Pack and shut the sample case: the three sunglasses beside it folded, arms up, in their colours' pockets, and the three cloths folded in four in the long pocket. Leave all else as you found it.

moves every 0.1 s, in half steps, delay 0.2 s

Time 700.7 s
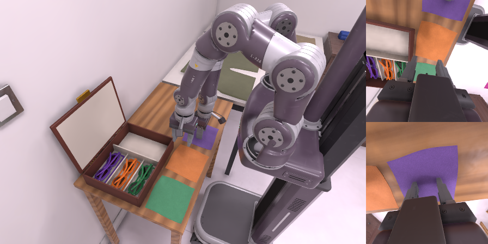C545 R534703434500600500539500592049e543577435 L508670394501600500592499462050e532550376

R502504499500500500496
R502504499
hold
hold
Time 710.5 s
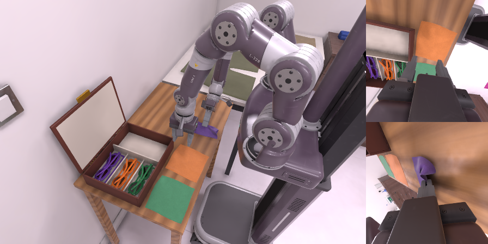C545 R538700445473571435528570566003e562591476 L508670394500600500592499462050e532550377

hold
hold
hold
R500498497
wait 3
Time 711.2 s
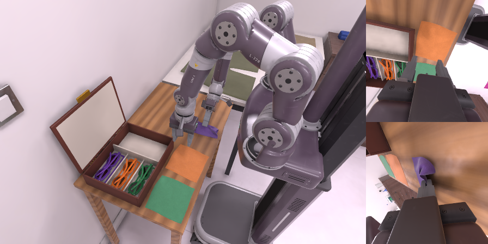C545 R538700445473571435527570565003e562591476 L508670394500600500592499462050e532550377

R500494497500500500510
R500490497498500501515
R504490502
R507490510
R508490514
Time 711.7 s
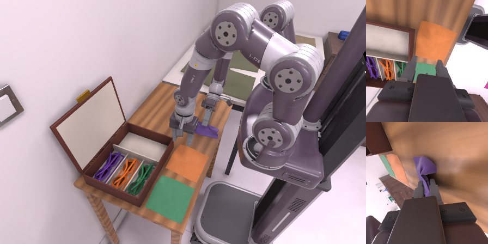C545 R538699445473570434527571565018e562590476 L508670394500600500592499462050e532550377

R508492517
R508494517
R509494516500500500503
R509492516
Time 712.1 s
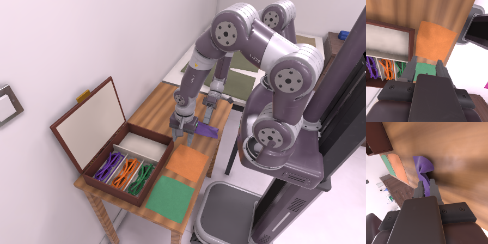C545 R539698448473570434527571565018e564589478 L508670394500600500592499462050e532550377

R509492516
R509490516
R508490514502500499500
R508488514506500498500
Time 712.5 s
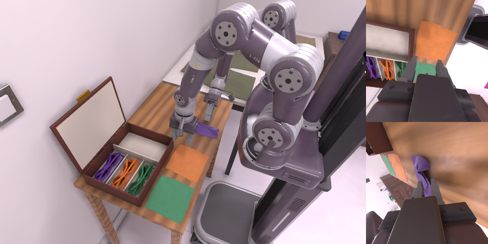C545 R541696452473570434527571565021e566588480 L508670394500600500592499462050e532550377

R507486512508500497503
R506484511509500496500
R504482509509500496500
R504482505509500496500
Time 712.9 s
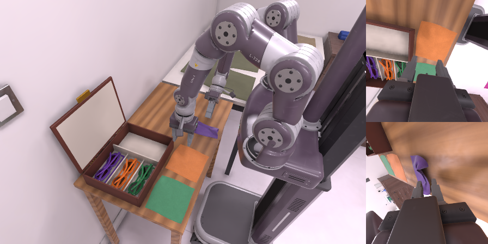C545 R542694455474573437528568567024e567585481 L508670394500600500592499462050e532550377

R504482505508500497500
R502484503506500498500
R501488502504500499500
R500492500
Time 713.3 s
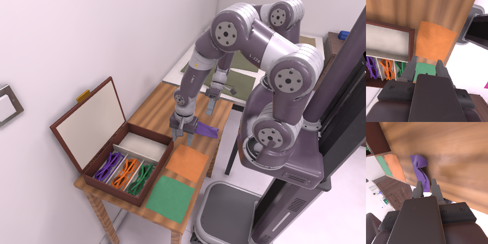C545 R543690456475577442530563571024e568579479 L508670394501600500592499462050e532550377

R502496499
hold
hold
hold
R503498500502500499503 L513500510
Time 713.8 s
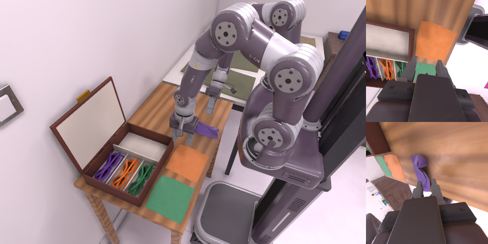C545 R543689457476578443530562572024e568577478 L508670394501600500592499462050e532550377

R502496503502500499505 L524500525
R504496505 L535502544
R506496508 L544506555
R506496508 L548512561503502500500
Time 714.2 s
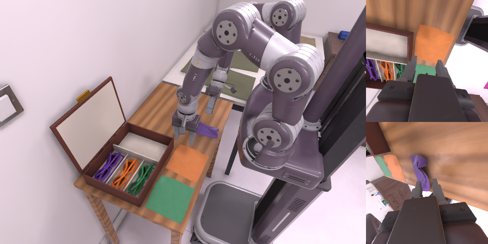C545 R543689457476579443531561573029e568577478 L511670397500600499592499462050e533550378

R506496508500500500504 L550514563
R505494506 L547518562
R506494508 L546522561
R506494508 L544526559
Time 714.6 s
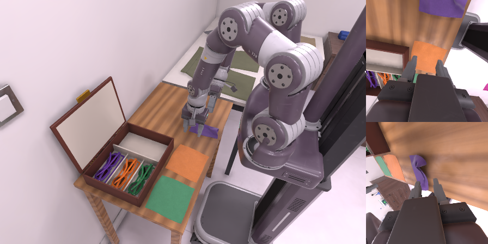C545 R544689459476579443531562573033e569576479 L521673410500600500592500461050e538552387

R506496508500498500504 L543526560
R505496506 L543528560
R503496508 L542530559
R506494508 L539536558
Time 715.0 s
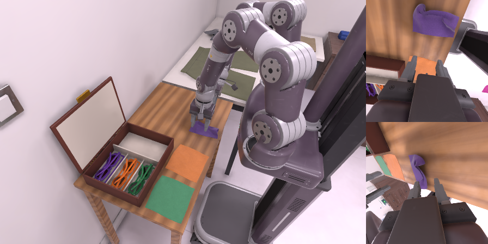C545 R545688461477579443530562573037e570576480 L529679423500600500592500461050e542557396

R506494508502500499503 L536540555
R504496505 L528536544
R501496502 L519526528
L511514514
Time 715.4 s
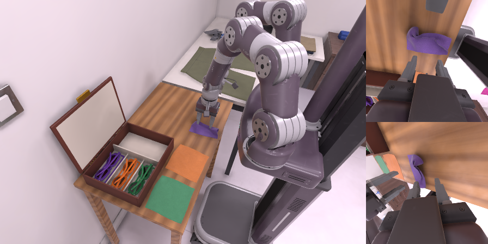C545 R546687463477579443530561573040e571575481 L537687435500600499592500461050e546565406

R502498499
hold
L499498498
hold
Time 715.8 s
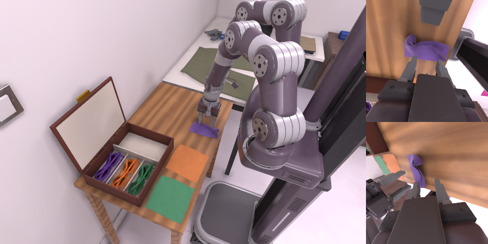C545 R546687464477579443530561573040e571575481 L538689438500600500592500461050e548569409

hold
L500498497
L499498496
hold
hold
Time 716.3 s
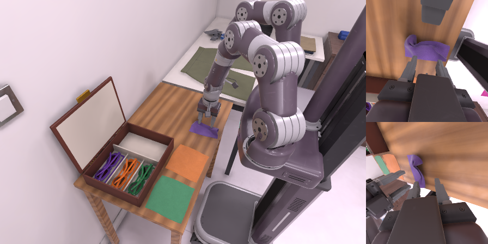C545 R546687464477579443530561573040e571575482 L538689438500600500592500461050e548569409

hold
L502506499
L502516499500500500497
L503524500
L502530503
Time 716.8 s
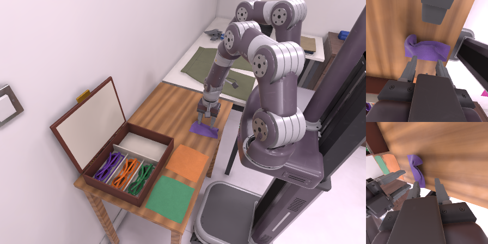C545 R546687464477579443530561573040e571575482 L538690438500600500592500461050e547570409

L504534505
L504534505
L502526503
L503518500
